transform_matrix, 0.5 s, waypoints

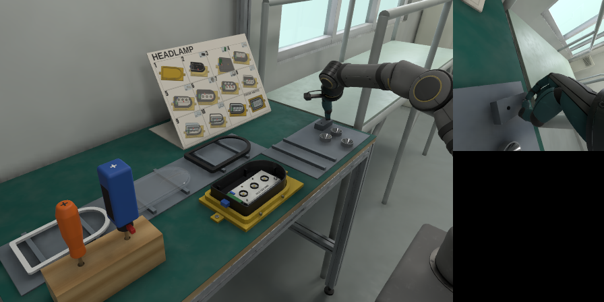R 573 -353 24, -14 -9 -99, 53 -85 0, 0, tips 15 30 90, 16 47 91, 6 38 54. Base. Camera 114 643 507, 59 -63 -51, -73 -69 1
matrix: 0.836 0.530 -0.143 0.573 0.521 -0.848 -0.093 -0.353 -0.170 0.003 -0.985 0.024; gripper: 0.000; thumb: 0.015 0.030 0.090; index: 0.016 0.047 0.091; middle: 0.006 0.038 0.054
base: 0.000 0.000 0.000

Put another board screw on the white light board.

matrix: 0.836 0.530 -0.141 0.567 0.522 -0.848 -0.093 -0.289 -0.169 0.004 -0.986 0.064; gripper: 0.001; thumb: 0.016 0.033 0.088; index: 0.016 0.043 0.089
